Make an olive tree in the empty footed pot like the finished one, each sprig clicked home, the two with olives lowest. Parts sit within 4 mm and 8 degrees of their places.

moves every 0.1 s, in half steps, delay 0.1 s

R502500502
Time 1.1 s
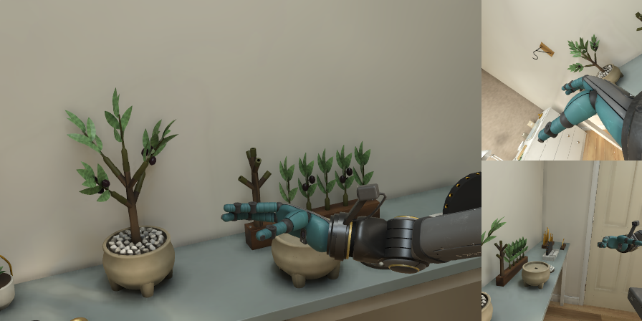C521 R495606464411482457456505590081t513490603i518589604m503590605e592587403

B503498500
B512492500
R501500504 B524484500
B536477500
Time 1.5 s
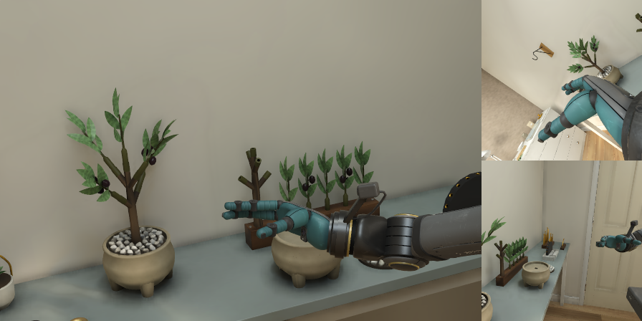C521 R495606467411482457456505590081t513490603i518589604m503590605e592587405

R501500506 B544471500
B550467500
B552466500
B552466500
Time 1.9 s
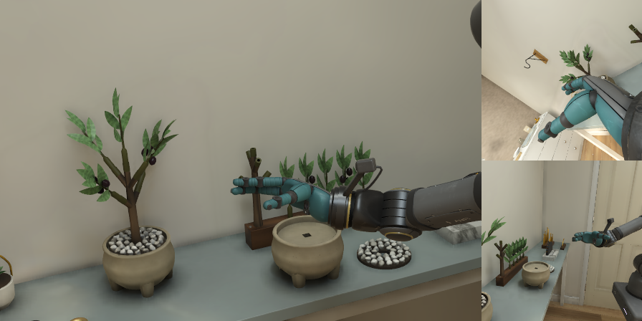C521 R498606490411482458456505590081t513490603i518589604m503590605e595587425

B548469501
B541473501
B532479500
B521486500
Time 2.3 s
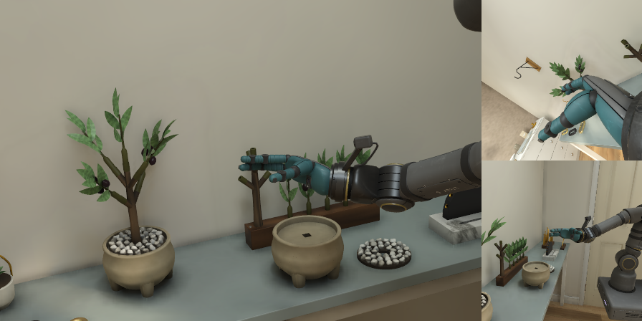C521 R501607513411482457456505590081t513490603i518589604m503590605e598587449

B509494500
hold
hold
hold
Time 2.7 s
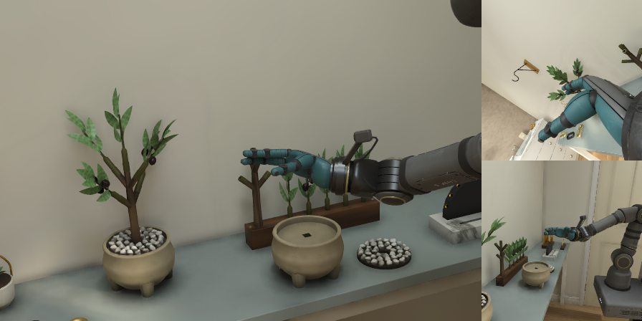C521 R502606516411482457456505590081t513490603i518589604m503590605e599587455

hold
R505506524502502492500t500502501i500498501m500497500
R510514547504504482500t500508501i500492501m500492500
R517526573506506471500t500511501i500489501m500488500
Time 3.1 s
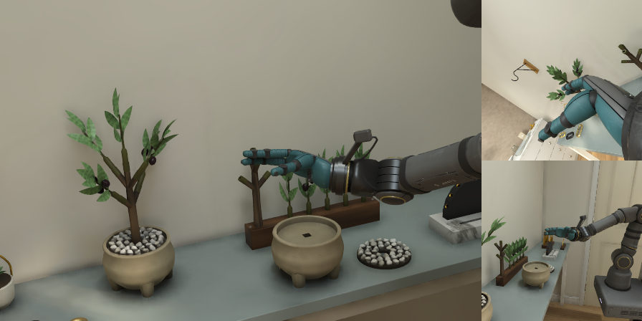C521 R502607518411484457456506590081t513491604i518588605m503588605e599587455

R524532589508508461500t500513500i500488500m500488500
R531538595510510455500t500504500i500499500m500499500
R536540596511512451500t501517500i500490500m500495500
R542540589509514451500t500503500i500496500
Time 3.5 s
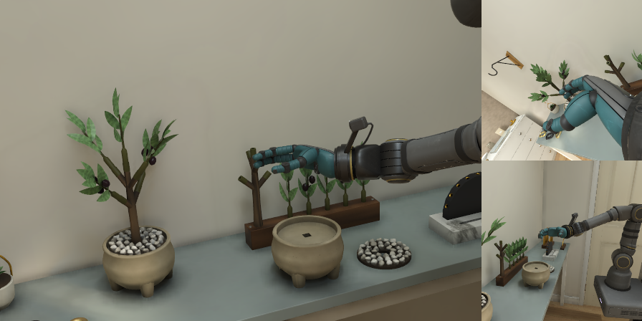C521 R505612531408504461461510592062t513503605i518577606m503578605e597587461

R548540582509516451500t500513499i500493500m500495500
R550540570509516451500t499496500i500501500
R554542561509516451500
R556540551509516451500
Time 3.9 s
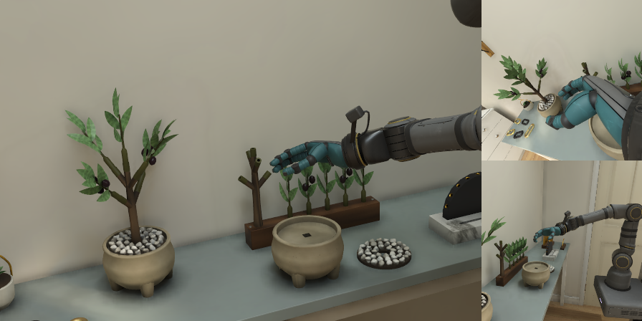C521 R512620543410530468471515595049t513511605i518571606m503573605e596586464

R560540544509516451500
R562540536509516451500
R562540534509516451500
R561542532509516451500
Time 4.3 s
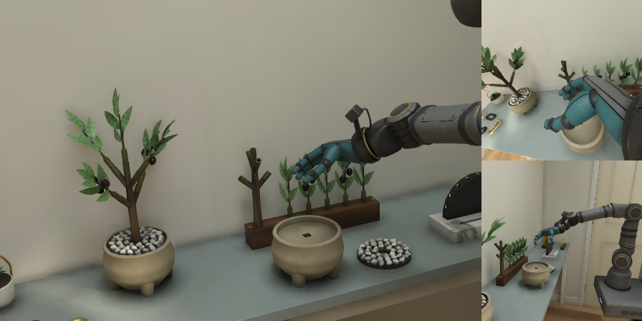C521 R521627550419553477484516597053t512507605i518572606m503573605e596586464

R562542534509516451500
R562544536509516449500
R563546538511514449500
R564550543511512449500
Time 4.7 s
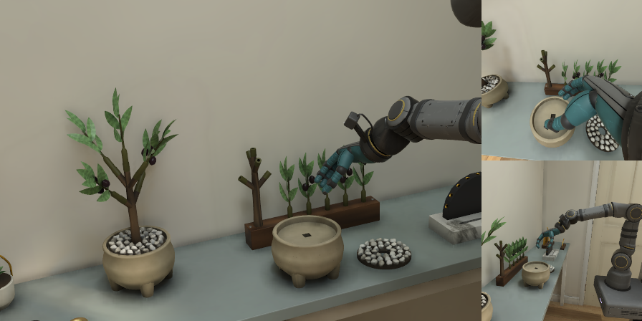C521 R531634555434574487496515599053t512507605i518572606m503573605e595586464

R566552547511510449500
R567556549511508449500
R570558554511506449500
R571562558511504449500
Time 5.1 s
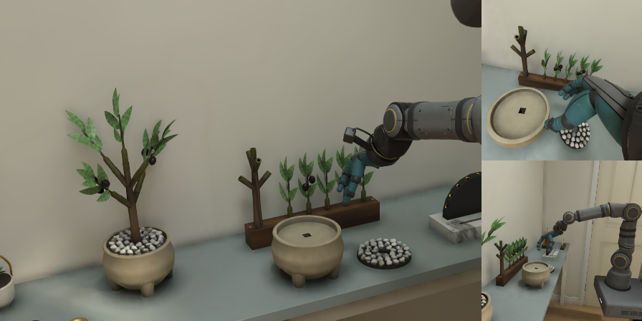C521 R542643562456589494505509600053t512507605i518572606m503573605e594586467

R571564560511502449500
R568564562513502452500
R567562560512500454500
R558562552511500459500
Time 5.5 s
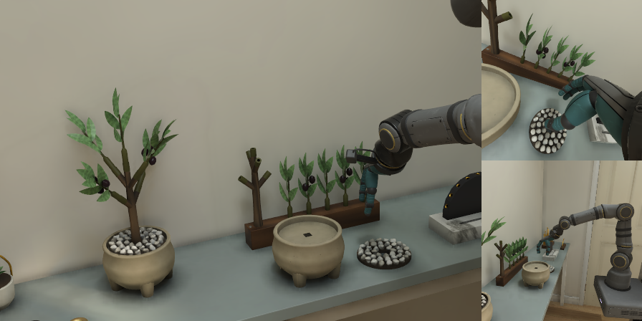C521 R554653571481598500508502600053t512506605i518572606m503573605e594587475

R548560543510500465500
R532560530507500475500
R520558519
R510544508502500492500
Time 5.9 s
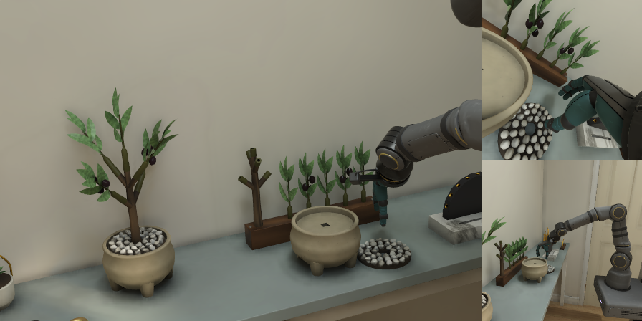C521 R561663578498600504507496600053t512506605i518572606m503573605e595588483

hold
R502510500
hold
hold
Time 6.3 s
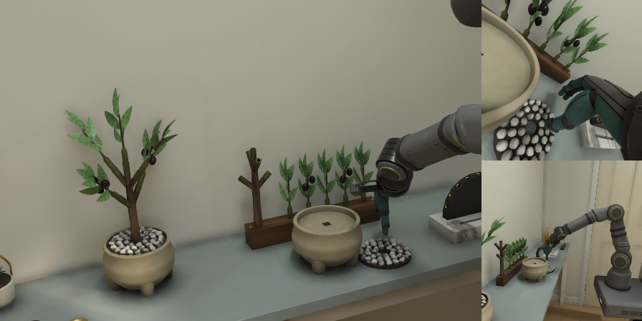C521 R562667579500600505507495600053t512506605i518572606m503573605e595589486

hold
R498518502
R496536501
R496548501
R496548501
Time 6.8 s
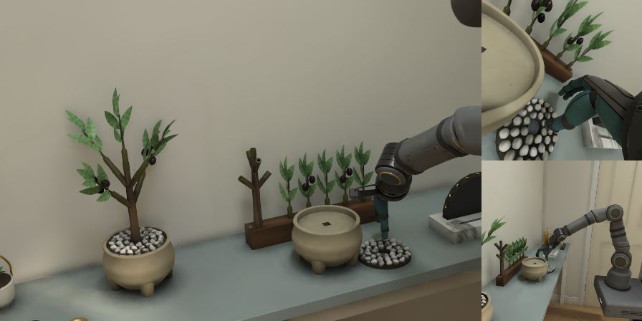C521 R562670579500600505507495600053t512506605i518572606m503573605e594589487

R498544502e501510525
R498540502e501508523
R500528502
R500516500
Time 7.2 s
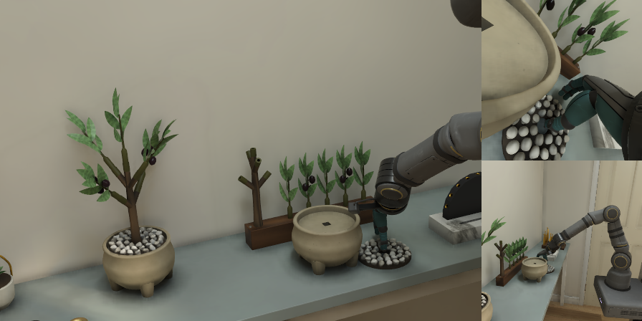C521 R561677579500600505507495600053t512506605i518572606m503573605e594591491

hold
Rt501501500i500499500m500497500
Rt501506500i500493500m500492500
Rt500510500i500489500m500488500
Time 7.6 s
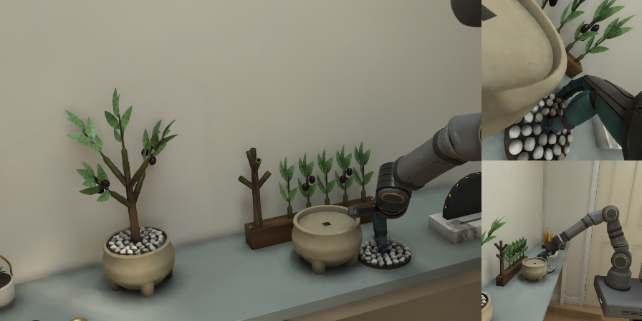C521 R561679579500600505507495600052t512507605i518571606m503571605e594591492

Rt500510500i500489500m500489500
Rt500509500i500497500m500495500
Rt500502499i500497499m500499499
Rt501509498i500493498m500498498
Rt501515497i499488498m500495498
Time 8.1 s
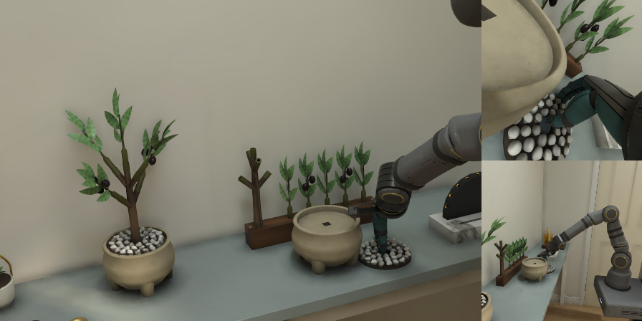C521 R561679579500600505507495600038t513513605i518564606m503563605e594591492

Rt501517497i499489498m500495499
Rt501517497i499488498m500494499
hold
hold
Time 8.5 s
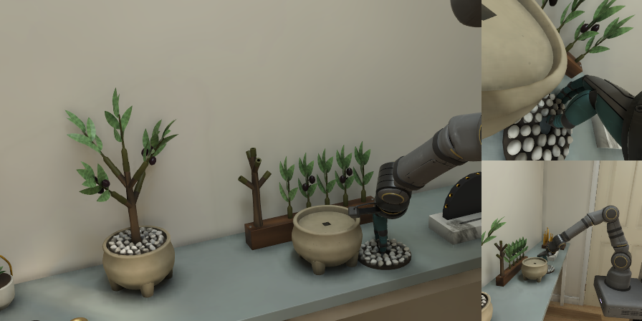C521 R561679579500600505507495600036t513513605i517563605m503561605e594591492

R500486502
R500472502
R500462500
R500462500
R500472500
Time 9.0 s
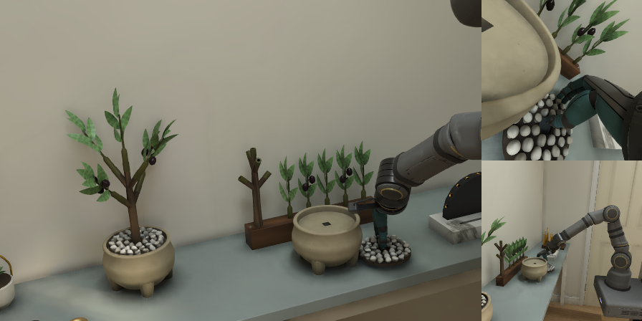C521 R561676579500600505508495600036t513513605i517562605m503561605e594591491

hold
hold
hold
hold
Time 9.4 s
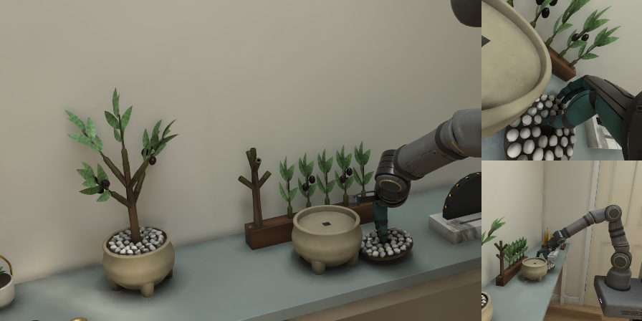C521 R561673579501600505507495600036t511513605i517562605m503561605e595590489

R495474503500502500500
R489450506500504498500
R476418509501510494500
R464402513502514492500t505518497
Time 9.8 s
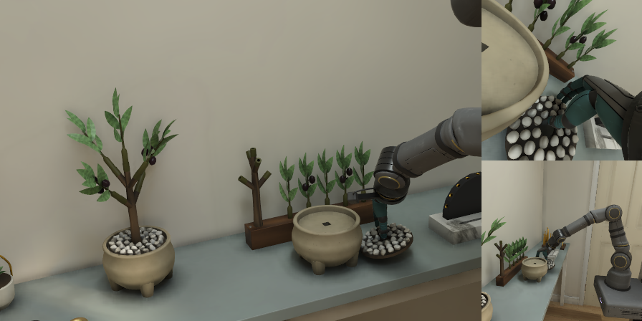C521 R561670579501600505508495600036t510513605i517562605m503561605e595590488

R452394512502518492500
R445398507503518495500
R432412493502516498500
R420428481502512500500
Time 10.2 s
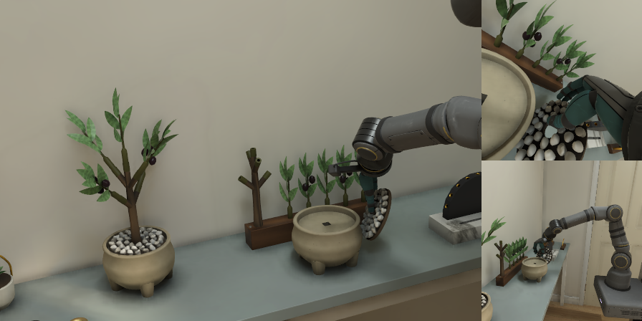C521 R555655581506600506516493599037t512513605i517562606m503562605e593590488

R408448464501510504500t501515497i500490498m500492499
R398466453501508506500t498494502i501505502m500501501
R395480447500508508500i501507502
R423492459
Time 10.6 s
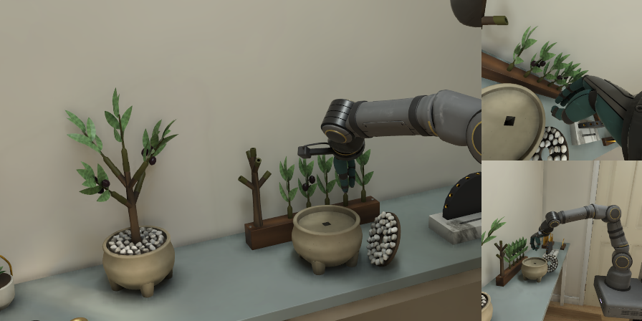C521 R541645576505600507521492597011t514529602i517551604m503555604e589591490

hold
hold
hold
hold
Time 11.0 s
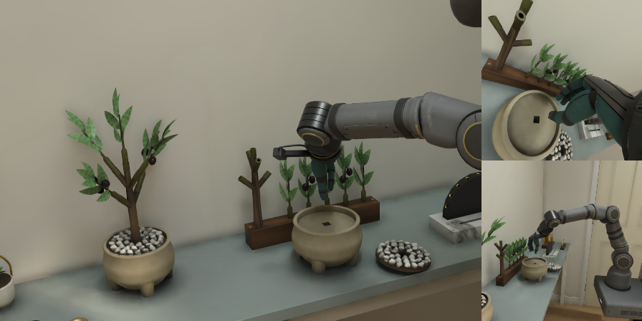C521 R532644571502600507524493597024t513521605i518558605m503558605e586592491

hold
hold
hold
R502500500
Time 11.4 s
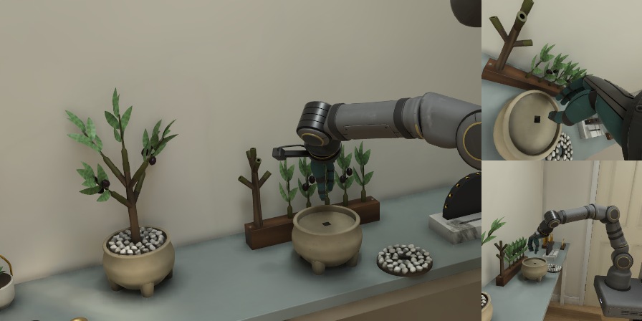C521 R531644571502600507524493597024t513521605i518558605m503558605e586592491

R505498497 B502501500
R510498492 B505502500
R515500489 B508503500
R520500484 B511504500
R525500479 B513504500
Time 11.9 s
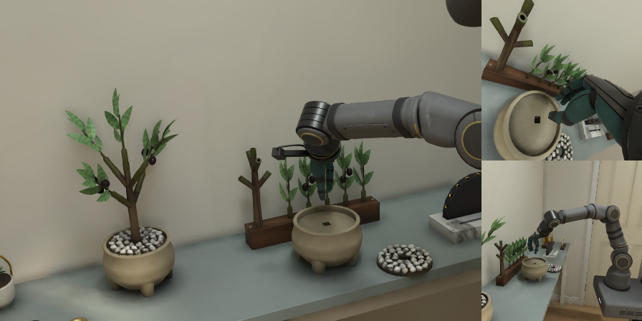C521 R531644571502600507524493597024t513521605i518558605m503558605e585591491

R527500477 B514505500
R528500475 B514505500
R526498475 B513505500
R525498477 B512504500
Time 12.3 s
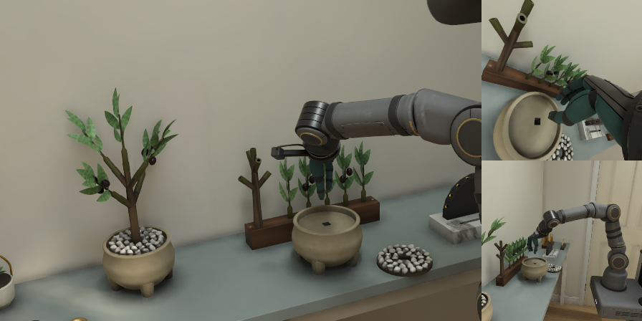C521 R531644572502600507524493597024t513521605i518558605m503558605e583589490

R525498481 B510504500
R520500484 B507503500
R513500488 B504502500
hold
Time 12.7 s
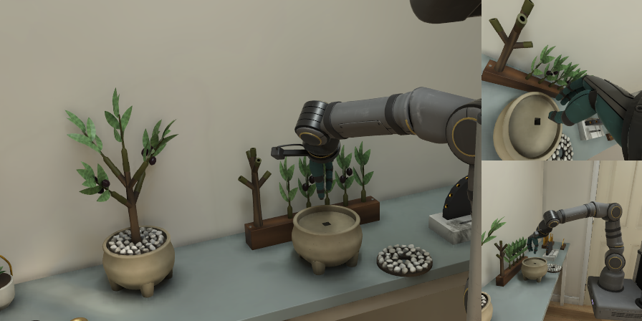C521 R531644572502600507524493597024t513521605i518558605m503558605e582588488

hold
hold
hold
R524508495t500499500
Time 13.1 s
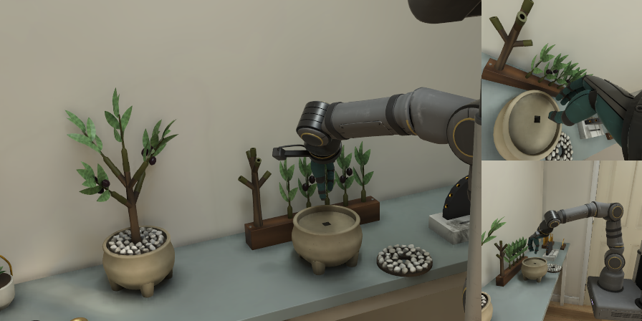C521 R532644571502600507524493597024t513521605i518558605m503558605e582588487

R548516488t500494500i500506500m500506500
R581526485500498498500t500488500i500512500m500511500
R602534483t500486500i500513500m500513500
R619542489500500498500i500509500
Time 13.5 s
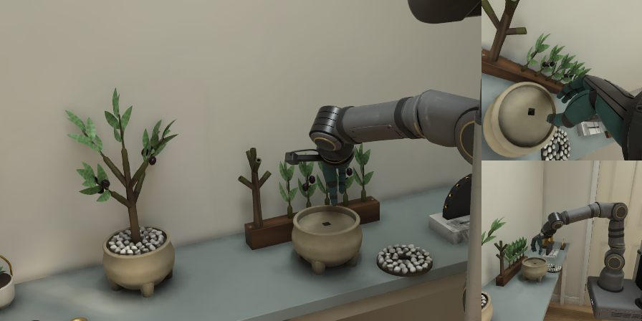C521 R539647569503600507523492597040t513513605i518566606m503566605e583587483

R626548495500502498500
R629554501500502500500
R622556506498502502500
R605560508495502503500
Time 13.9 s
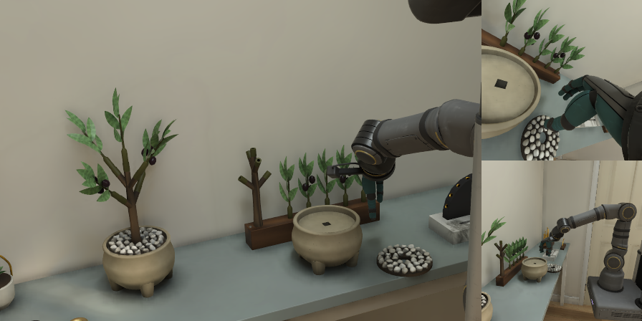C521 R558654569503600507524492597054t513506605i518572606m503572605e586586473

R584562508
R556562506497500503500
R534558503498500502500
R516540501
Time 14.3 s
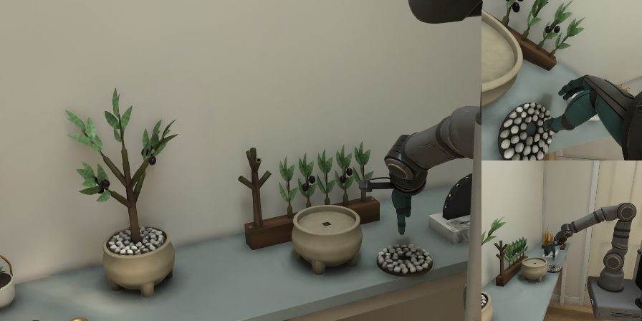C521 R571664570501600506525494597054t513506605i518572606m503572605e587586472

hold
hold
R500502502
hold
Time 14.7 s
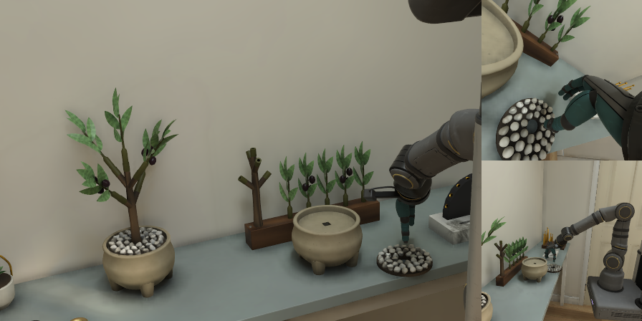C521 R572668570501600505525495597054t513506605i518572606m503572605e586586474

R500500502
hold
hold
R502500502
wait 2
R499518504
R496534507
R496546507
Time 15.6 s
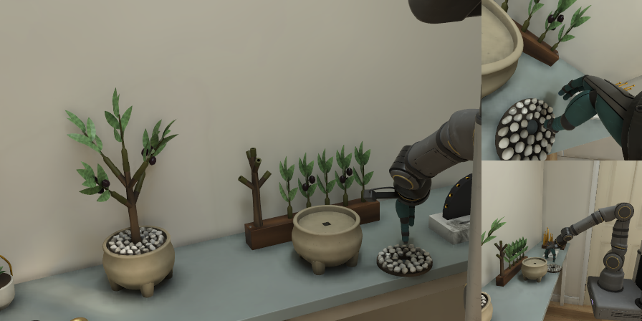C521 R572669570501600505525495597054t513506605i518572606m503572605e586586475

R497546505
R499544504
R500540502
R500528502
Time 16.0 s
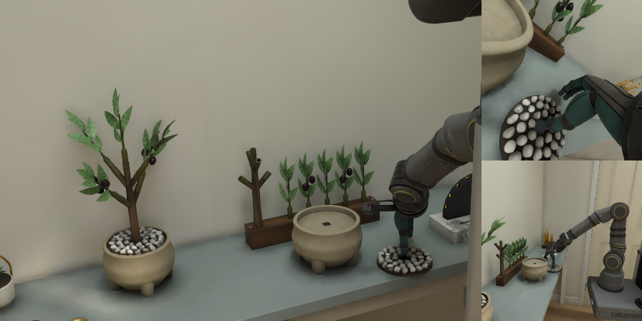C521 R572676571502600505525495597054t513506605i518572606m503572605e586586480

R500516500
hold
Rt500503500i500498500m500497500
Rt500508500i500492500m500492500
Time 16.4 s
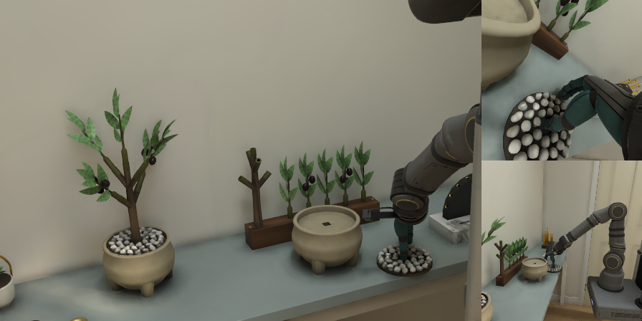C521 R572679571501600505525495597054t513506605i518572606m503572605e586587482

Rt500512500i500489500m500488500
Rt500511500i500489500m500489500
Rt500501500i500499500m500501500
R500500502t500507499i500498499m500500499
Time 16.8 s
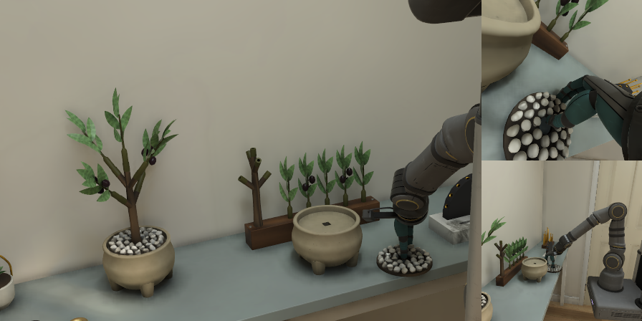C521 R572679571501600505525495597038t513513605i518563606m503564606e586587482

Rt501514497i499495498m500497498
Rt501515497i499492498m500495498
Rt501516497i499489498m501492499
hold
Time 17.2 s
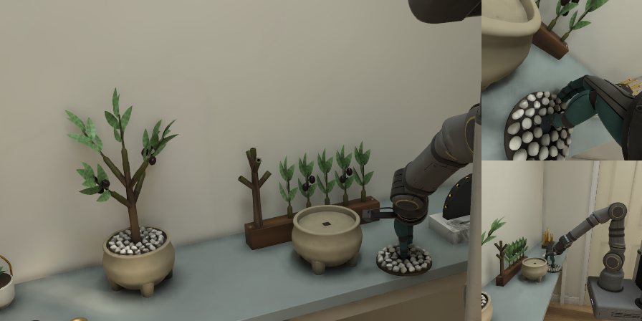C521 R572679571501600505525495597036t513515604i517563605m503565605e586587483

Ri500489498
hold
hold
R500486500
R500472500
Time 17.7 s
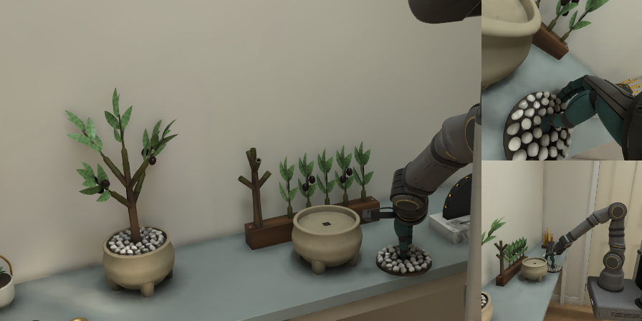C521 R572679571501600505525495597036t513515605i518563605m504564605e586587483

R500462500
R502464500
R500474502
R500484502
